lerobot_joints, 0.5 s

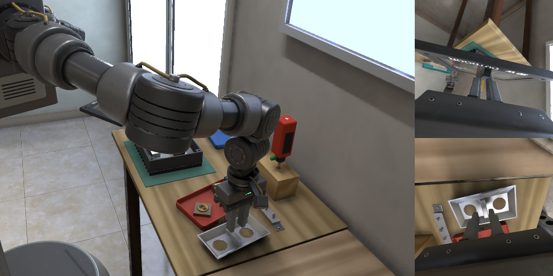R joints 94 91 -112 99 -72 -3 18, 315 -631 48, 0 1 -100, -98 18 0, 22. L joints 65 36 -91 132 -29 -31 80, 390 -9 121, 21 -79 -58, 96 27 -1, 11. Torso joints 715. Base. Camera -219 -1026 658, 63 59 -50, 71 -70 6
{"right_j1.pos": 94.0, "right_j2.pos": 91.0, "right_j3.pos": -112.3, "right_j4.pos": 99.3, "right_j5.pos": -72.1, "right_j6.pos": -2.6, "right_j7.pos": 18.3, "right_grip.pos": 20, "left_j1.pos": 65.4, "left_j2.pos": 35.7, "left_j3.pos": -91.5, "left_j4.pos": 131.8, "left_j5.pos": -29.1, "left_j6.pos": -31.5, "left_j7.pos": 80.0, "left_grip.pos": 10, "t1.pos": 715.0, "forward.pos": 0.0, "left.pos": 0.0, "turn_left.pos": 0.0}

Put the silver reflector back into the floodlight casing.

{"right_j1.pos": 89.6, "right_j2.pos": 89.3, "right_j3.pos": -115.3, "right_j4.pos": 97.9, "right_j5.pos": -64.3, "right_j6.pos": -3.7, "right_j7.pos": 18.1, "right_grip.pos": 20, "left_j1.pos": 65.2, "left_j2.pos": 35.9, "left_j3.pos": -91.3, "left_j4.pos": 132.0, "left_j5.pos": -28.7, "left_j6.pos": -31.4, "left_j7.pos": 79.6, "left_grip.pos": 0, "t1.pos": 715.1, "forward.pos": 0.2, "left.pos": 0.0, "turn_left.pos": 0.0}
